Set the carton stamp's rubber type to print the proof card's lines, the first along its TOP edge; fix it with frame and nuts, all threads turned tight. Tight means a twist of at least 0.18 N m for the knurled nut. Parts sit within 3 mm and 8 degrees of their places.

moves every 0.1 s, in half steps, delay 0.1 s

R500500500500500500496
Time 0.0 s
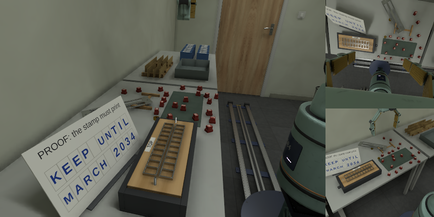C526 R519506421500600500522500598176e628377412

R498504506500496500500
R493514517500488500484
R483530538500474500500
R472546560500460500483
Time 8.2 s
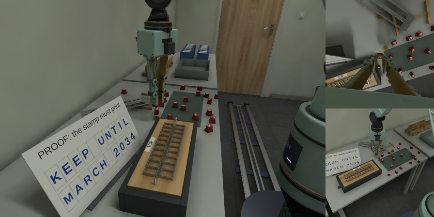C526 R497574424500600501570499571018e573399417

R521490429498566499500
R521488429496568499500
R521490429496568500500
R521492431496564499500
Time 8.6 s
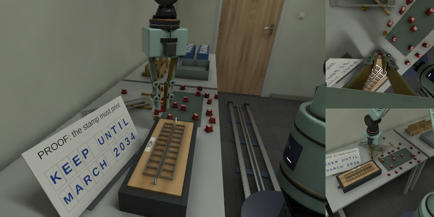C526 R502571408500600502596500527018e577396408

R518498436496558499500
R516506448496550499500
R510516469496530499500
R504522489498512499500
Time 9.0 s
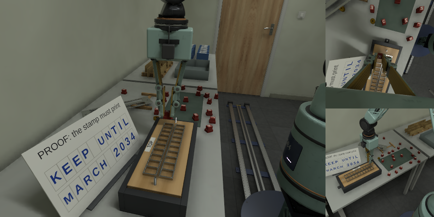C526 R506571394500600501599500483018e580395402

R498518499
R497510501
R499504502
hold
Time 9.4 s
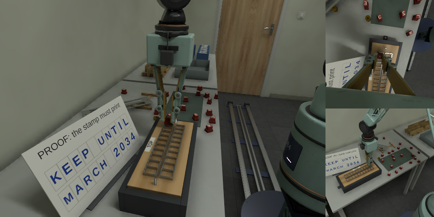C526 R506575393500600500597500478018e577396401

hold
hold
R501500498
hold
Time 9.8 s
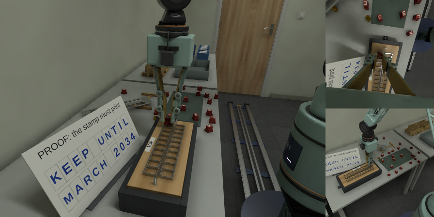C526 R506575393500600500598500478018e577396401

R501502498
R500504500
R500506500
R500506500
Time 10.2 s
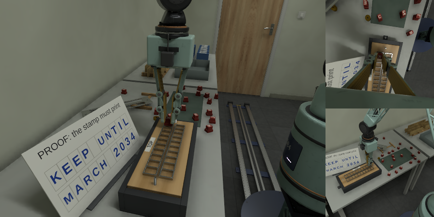C526 R506575393500600500598500478018e577397401

R500508500
R500510500
R500508500
R500504500
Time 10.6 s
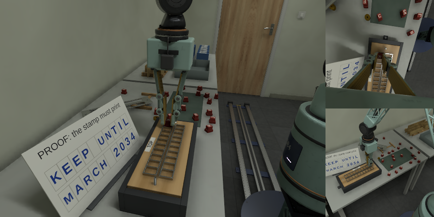C526 R506577393500600500598500478018e576397401

hold
hold
R500500500500500500510
R500500500500500500506
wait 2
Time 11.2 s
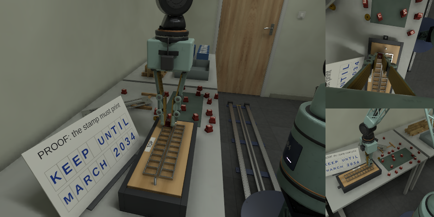C526 R506578393500600500598500478018e575398401

hold
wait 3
R500486500
R500470504500496500500
R499456525500476500500
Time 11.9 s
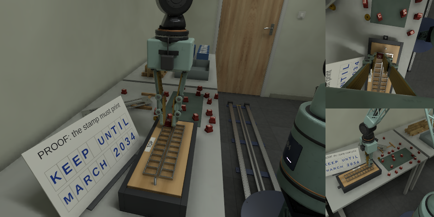C526 R506577393500600500598500478024e576397401

R497458551500454500500
R495476567498440499500
R496498571500434500500
R495512573503434499500
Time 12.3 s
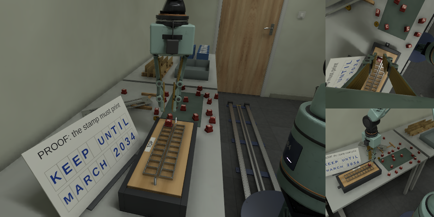C526 R506568402500600499600500508024e582394406

R498510572503434499500
R495510573502432501500
R497510574502434501500
R498508572504434501500
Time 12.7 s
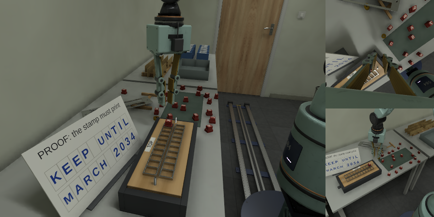C526 R505571418500600498583501556024e580395415

R496508571504434500500
R496508571504434500500
R495510573502434501500
R497510574502434501500
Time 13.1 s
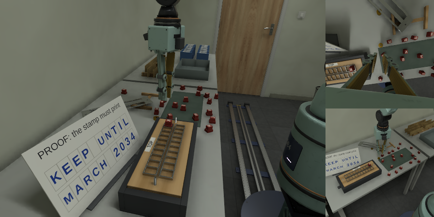C526 R504572434500600499546501589024e578396423

R497510574504432501500
R495508573504432501500
R494508575504432501500
R494510575504430501500
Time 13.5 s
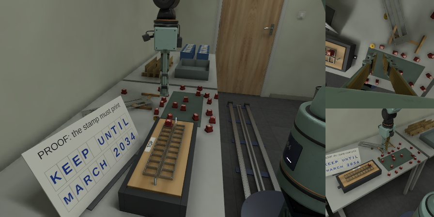C526 R503574450500600498496502600024e576399432

R497510574504432501500
R496508576504432501500
R496508576504430501500
R497510574504432500500
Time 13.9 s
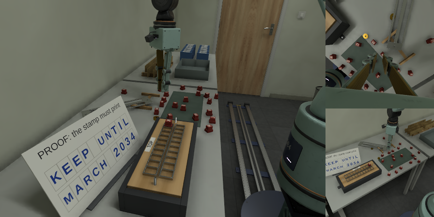C526 R502576466500600498446501584024e574402441

R496510576504432500503
R494510575504432501500
R496508576502432501500
R497508574502430501500
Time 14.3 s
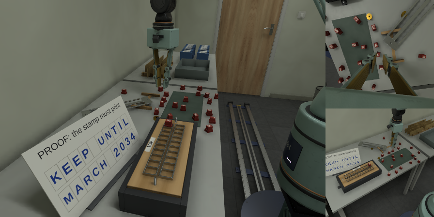C526 R501578483500600499411501546027e572405450

R494508575504430501500
R497508574504432501500
R494510575504432501500
R496510576504432501500
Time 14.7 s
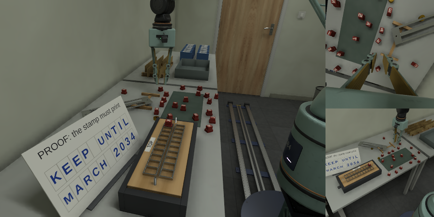C526 R500580499501600499400500494027e571409460

R497510574502432501500
R497514569502436501500
R496516561504444501500
R498522538504464501500
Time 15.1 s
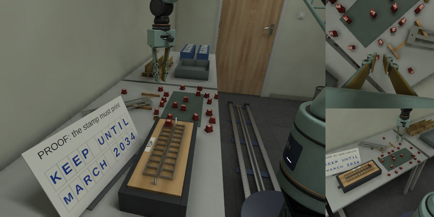C526 R499582515501600499416500446027e569415469

R499524514
R500520500
R501512498
R500504500502500501500
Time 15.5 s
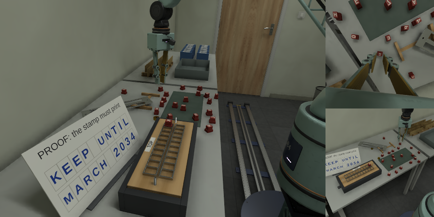C526 R499587520500600499426500433027e567418473

hold
hold
hold
R501514498
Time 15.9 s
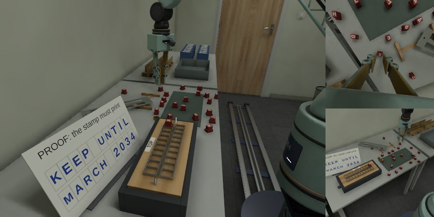C526 R499587520500600500426500433027e567418473

R503530497
R503534497
R501524498
R501514498
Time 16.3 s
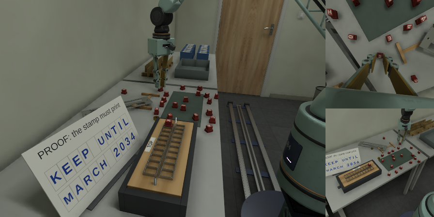C526 R500593520500600500426500433027e565420474

R500506500
hold
R500500500500500500485
hold
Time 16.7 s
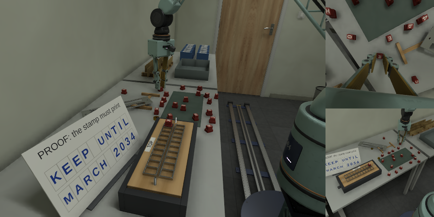C526 R500594519500600500426500433027e564421475

R500500500
hold
hold
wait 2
R500500500500500500490
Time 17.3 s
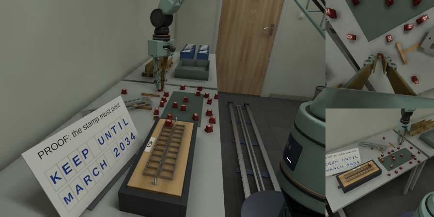C526 R500594519500600500426500433018e564421475

hold
hold
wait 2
R500484500
R500466496500504500500
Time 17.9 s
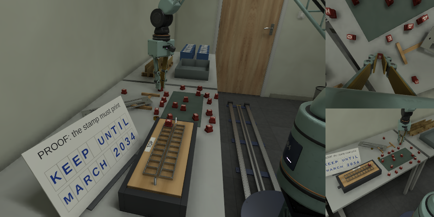C526 R500594519500600500426500433018e564421475

R504448474500524500500
R507446449500546500500
R509458433500560500500
R509480426498566499500
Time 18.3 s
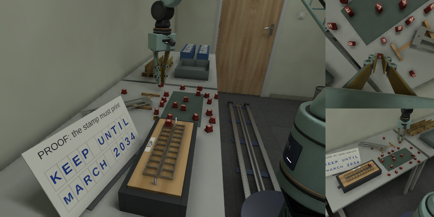C526 R500584514499600501415500448018e569414469

R509492422497570497500
R509490422496570499500
R509490422496570499500
R510488425496570499500
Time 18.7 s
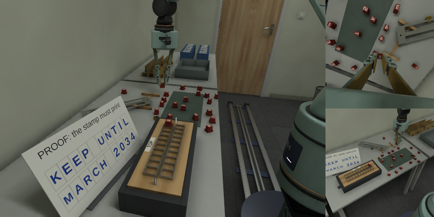C526 R502581497499600502400500498018e572408458

R510490425496570499500
R511490423498570499500
R509488422498568499500
R508490424496568499500
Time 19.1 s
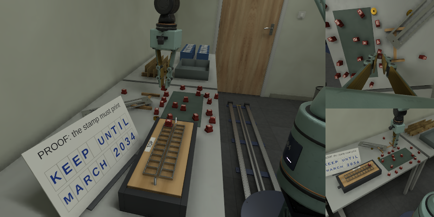C526 R505578481500600501413499549018e574403448

R509490426496568499500
R507490426496568500500
R510490425496568500500
R509488426497568501500
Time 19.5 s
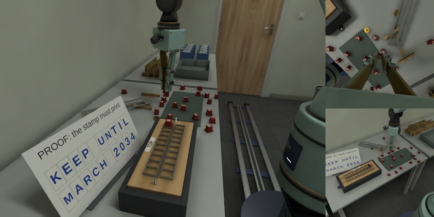C526 R507576464500600501449499586018e576400439

R509490426496566499500
R508490424496566499500
R508490424496568499500
R510490425496568499500
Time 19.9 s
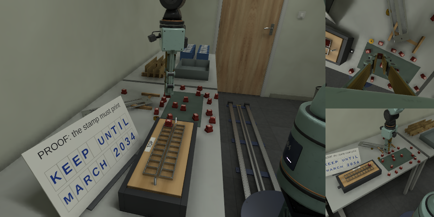C526 R508574448500600501498499600018e579396429

R509490426496568500500
R509490426496568500500
R509490426496566499500
R507490428496564499500
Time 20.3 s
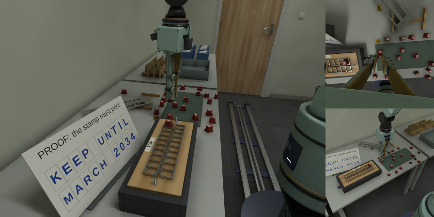C526 R511572432499600501548499588018e583394421

R509490428496564499500
R509490428497566501500
R509490428497566501500
R509490426496564499500
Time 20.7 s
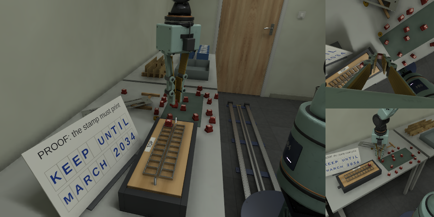C526 R513569416500600502584499554018e585392412

R509490428496564499500
R507492428496564500500
R507496432496562500500
R507514445496552500500
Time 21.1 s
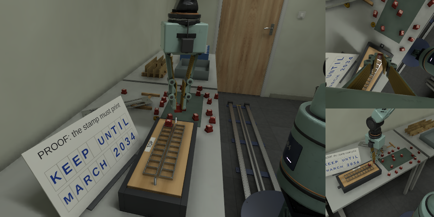C526 R515567400500600502600500507018e588390404

R503530458496538500500
R500534478496518500500
R500526494
R499516502498500499500
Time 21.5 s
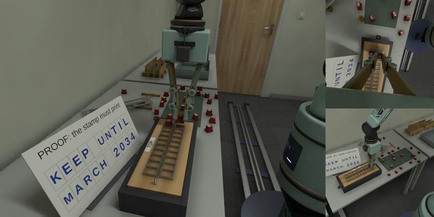C526 R516572391500600501598500478018e585392400

R499508502
R500504500
hold
hold
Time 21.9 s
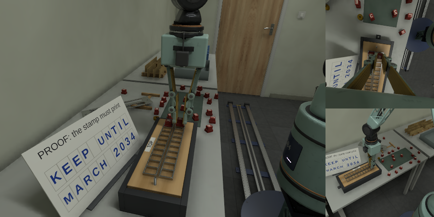C526 R516574391500600500598500478018e583393400

R500502500
R500504500
R499506502
R500506500
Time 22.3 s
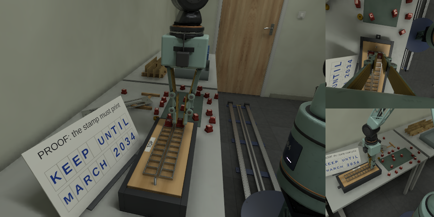C526 R516575391500600500598500478018e583394400

R500510500
R500512500
hold
R500502500
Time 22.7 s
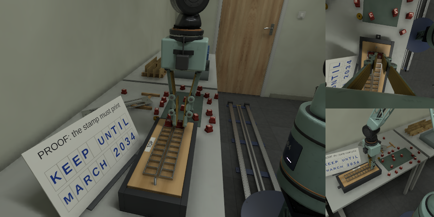C526 R516577391500600500598500478018e581394400

hold
hold
R500500500500500500510
R500500500500500500506
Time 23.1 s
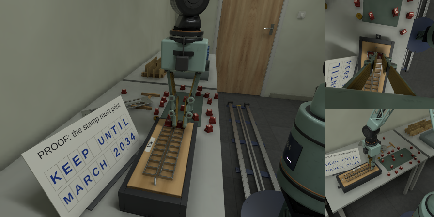C526 R516577391500600500598500478018e580395400

hold
hold
hold
hold
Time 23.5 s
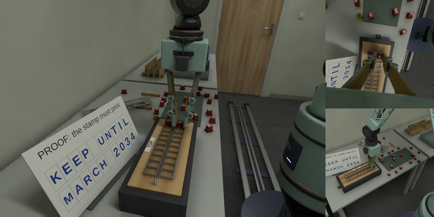C526 R516577391500600500598500478024e580395400

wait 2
R500484500
R500468504500496500500
R498458532500476500500
R494462560500454500500
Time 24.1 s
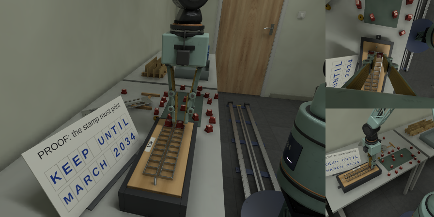C526 R516573392500600500598500482024e583393400

R494480577498442499500
R495502580500436500500
R493514583503436499500
R496512582503436499500
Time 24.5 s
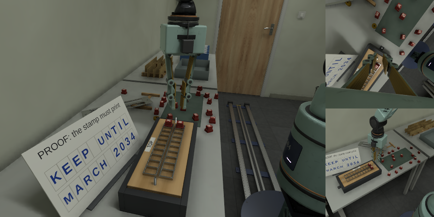C526 R514570409500600499596500526024e587391409

R493512583504436501500
R493512583504436501500
R494510581504436501500
R493512583504436500500
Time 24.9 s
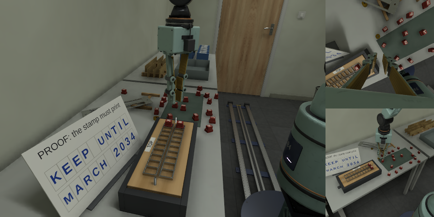C526 R513572427500600498573501569024e584393418

R496512582504436500503
R493514583504434501500
R493512585504434501500
R493512585504434501500
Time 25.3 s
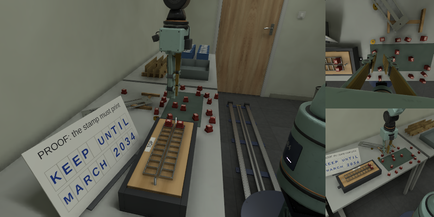C526 R512574445500600498531502595027e581395428

R494514586504434500500
R494514586504434500500
R494512586504434501500
R494512586506434502500
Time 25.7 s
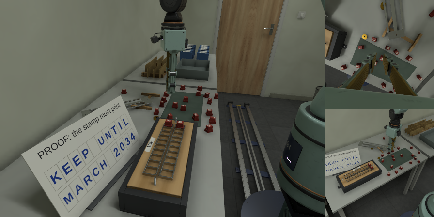C526 R511577463501600498481502598027e578399438

R493514585506434502500
R493512585504434501500
R494512588504434501500
R494514586504434501500
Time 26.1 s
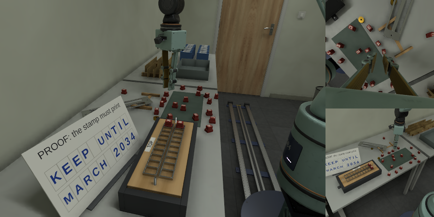C526 R509579482500600498436502577027e576402449

R493514583504436501500
R492516576504442501500
R495520562504452500500
R499524536504472500500
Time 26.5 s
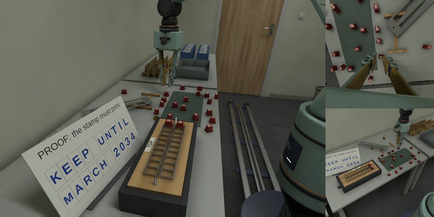C526 R508582499500600498408501540027e574407460

R498526512504490501500
R500518500
R500512500
hold
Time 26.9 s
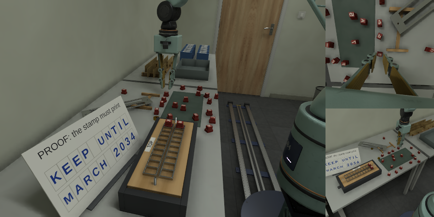C526 R508587502500600499405500532027e571411463

hold
hold
R499516497
R501532498
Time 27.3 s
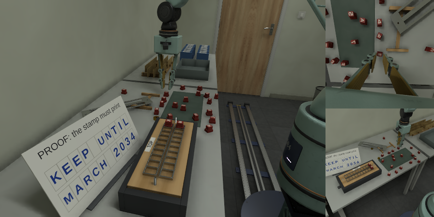C526 R508587502500600500405500532027e571411463

R501534498
R501524498
R501512498
R500506500
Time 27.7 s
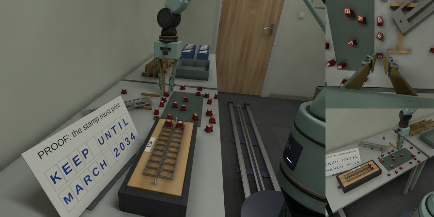C526 R508594501500600500405500532027e568414465

hold
R500500500500500500485
R500500500
hold
